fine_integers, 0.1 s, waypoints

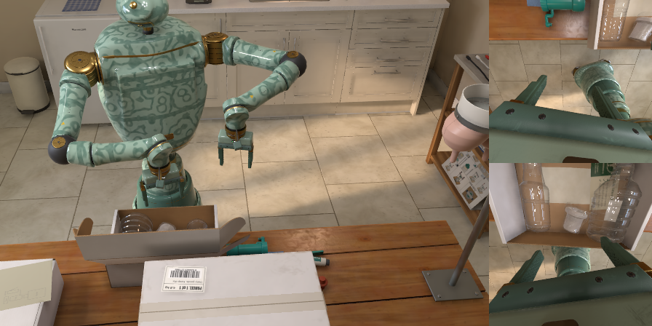R 423 -82 186, 1 0 -100, 0 -100 0, 110. L 416 180 257, 1 0 -100, -50 -87 0, 87. Base. Camera 1612 -279 1285, -72 30 -63, 37 93 1
42300,-8181,18643,-31413,48,-85,11000,41557,17978,25750,30346,-8125,206,8697,0,0,0

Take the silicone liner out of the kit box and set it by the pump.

42293,-8174,18640,-31389,-7,-80,11000,41557,17955,25748,30354,-8105,270,8697,2033,2839,-777
